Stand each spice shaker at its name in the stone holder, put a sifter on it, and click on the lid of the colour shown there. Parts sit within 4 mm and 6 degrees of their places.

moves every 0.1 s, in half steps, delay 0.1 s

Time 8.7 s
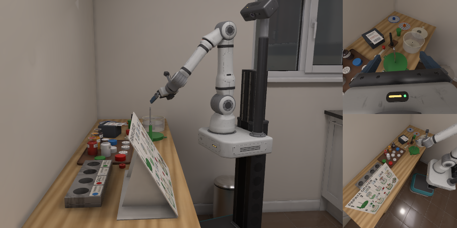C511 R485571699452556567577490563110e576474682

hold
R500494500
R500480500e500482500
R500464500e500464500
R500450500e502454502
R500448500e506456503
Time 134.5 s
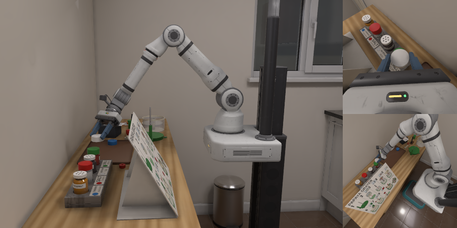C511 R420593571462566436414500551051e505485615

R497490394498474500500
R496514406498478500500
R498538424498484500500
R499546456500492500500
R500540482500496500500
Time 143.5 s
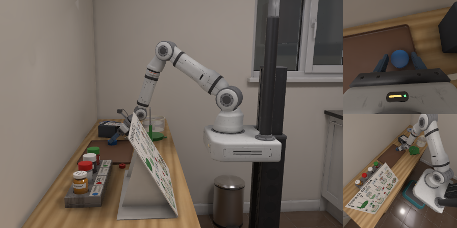C511 R418626672428569504505500600064e497501654

hold
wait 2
R502500500500500500460
R500500500500500500460
R500500500500500500460
R500498500500500500460
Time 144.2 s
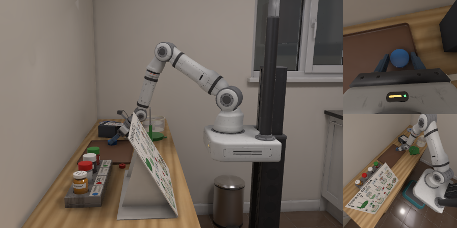C511 R418627672428569504505500600056e496502654

R502498500500500500460
R500500500500500500490
R500486498500498500490
R500462496500498500490
R502436480500494500500
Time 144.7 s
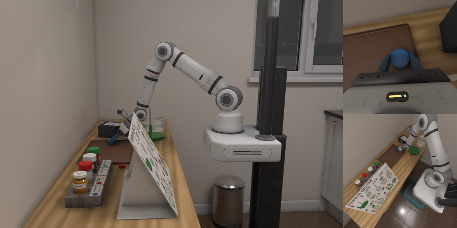C511 R417626672428569503504500600051e497502654

R501422452500486500500
R500424422500478500500
R500438400500472500500
R502454387498470500500
R502468379498468500500
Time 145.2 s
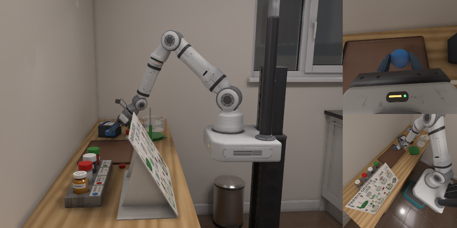C511 R418609655428569492488499599051e505489646

R503478375498464500500
R501482375500462500500
R503482377500462500500
R503482377500462500500
R505482375498460500500
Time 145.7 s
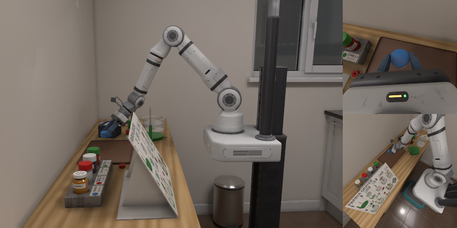C511 R418603623434569470458499591051e506484634

R505482377498460500500
R506482379498460498500
R506482379500460498500
R506482379500458500500
R506484381498458500500
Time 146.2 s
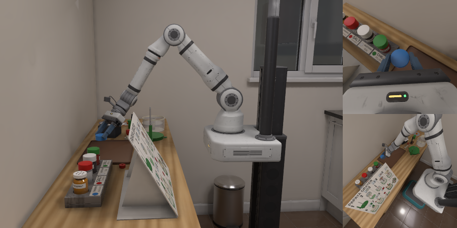C511 R420598591449570449429500571051e506483623

R508482381498460500500
R508482381500462500500
R508482379500462500500
R506482381498462500500
R506482381498464500500
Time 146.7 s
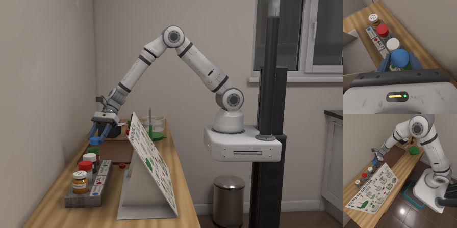C511 R421594560470570435409500542051e504486611

R506482381500466500500
R506484381500468500500
R506488381498470500500
R504500385498472500500
R505514393498476500500
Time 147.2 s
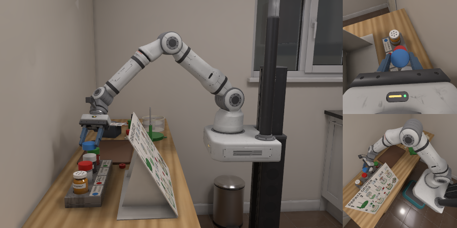C511 R423591530490569429401500514051e500493598

R504528417500484500500
R503538453
R500532482
R500518496
hold
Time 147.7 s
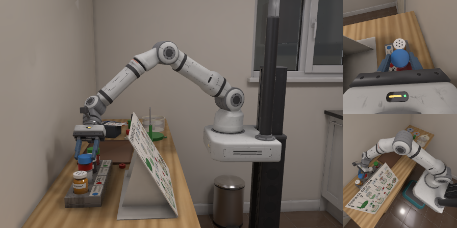C511 R424598515497569428400500505051e496504588

R500500502
hold
hold
hold
R500502482
R500504460
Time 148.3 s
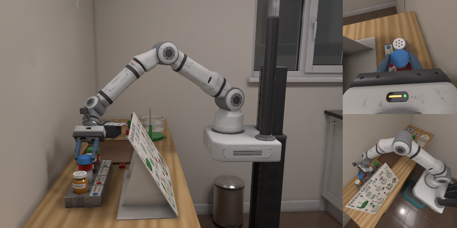C511 R424598515497569428400500505051e496504588

R500506440
R499506434
R500504442
R500504458
R500500480
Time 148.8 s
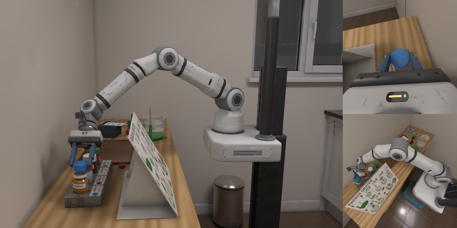C511 R423600501497569428400500505051e495510581

R499500494
hold
R502502500
hold
hold
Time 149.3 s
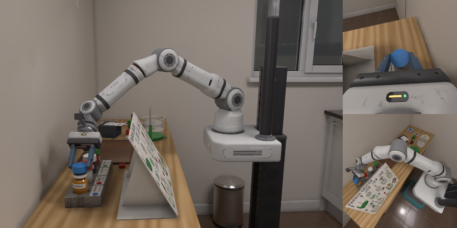C511 R423600499497569428400500505051e495511579

hold
R500504498
R500508498
R500514498
R500516500
hold
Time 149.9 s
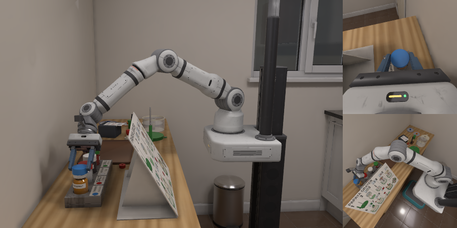C511 R423602499497569428400500505051e495512579

R500504500
hold
hold
R500510500
R500522500
R500530500
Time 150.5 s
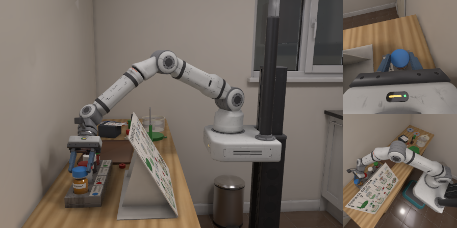C511 R423604499497569428400500505051e494513579

R500528500
R502526502
R500530500
R500532500
R500530500
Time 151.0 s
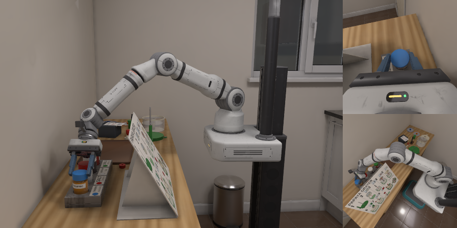C511 R423607499496568427400500505051e493515578

R502520500
R502506500
R500494500
R500484500
R502482500
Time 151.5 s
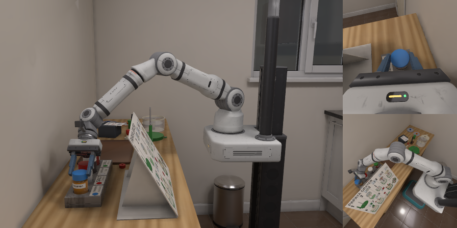C511 R423606499497569428400500505051e494515578

R502484500
hold
hold
hold
R500504500
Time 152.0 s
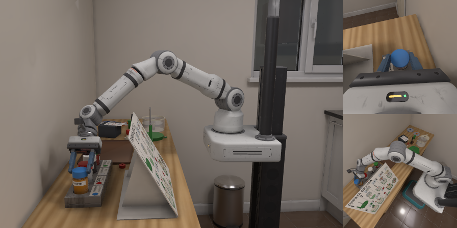C511 R423604499497569428400500505051e494513578

R500512500
R500514500
R500508502
R500502502
hold
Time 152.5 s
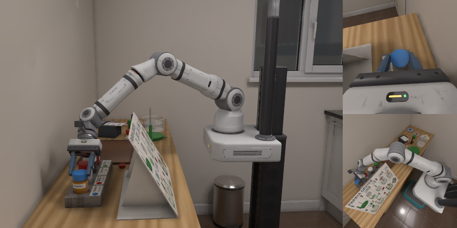C511 R423606499497569428400500505051e494515578

R500502500
hold
hold
R500502500500500500521
hold
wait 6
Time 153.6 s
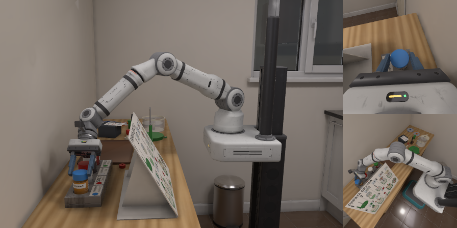C511 R423607499497569428400500505058e493515578

R502500500
hold
R501488508
R502468522
R503448546
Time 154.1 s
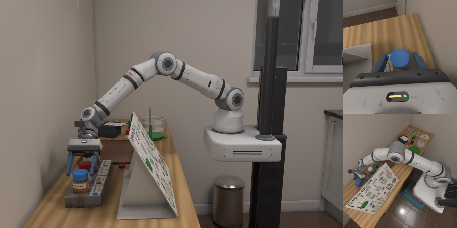C511 R423606499497569428400500505072e494515578

R503436570
R503436588
R506444596
R507458586
R503472564
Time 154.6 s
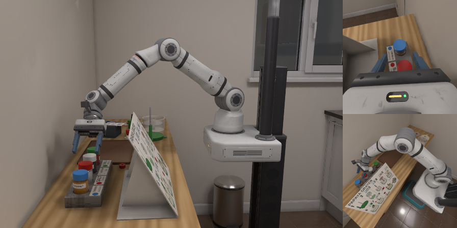C511 R424591519496569428400500505072e498500589

R502484538
R502494516
R500498504
hold
hold
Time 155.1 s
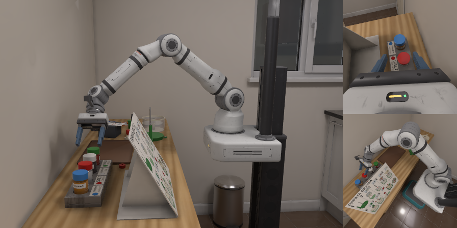C511 R425588526497569428400500505072e499496595

hold
hold
hold
hold
hold
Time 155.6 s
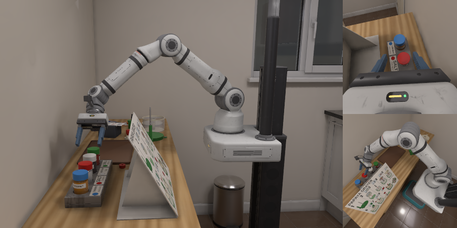C511 R424588526497569428400500505072e499496595

hold
hold
hold
hold
hold
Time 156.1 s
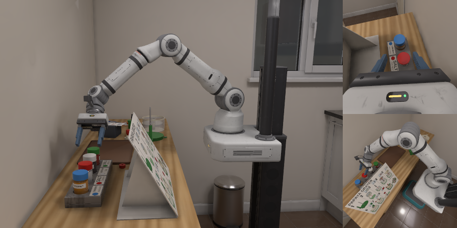C511 R424588526497569428400500505072e499496595

done
